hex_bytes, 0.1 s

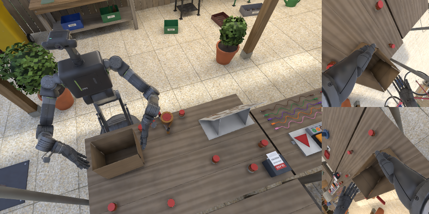R -461 932 284, 95 22 21, -10 88 -46, 30, tips 55 104 75, 27 143 97, 5 153 102, -17 145 97, -40 123 86. L -218 931 366, -88 22 -41, -37 -88 31, 29, tips 55 -104 74, 27 -143 97, 4 -153 102, -17 -141 102, -40 -121 88. Base. Camera 1281, -4 84 54, 100 5 0

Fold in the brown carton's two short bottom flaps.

8037FB821800800800B178008008008008008008008008008008008008008008007F780481B80680C7FCB24800800800800800800800800800800800800800800800800800800
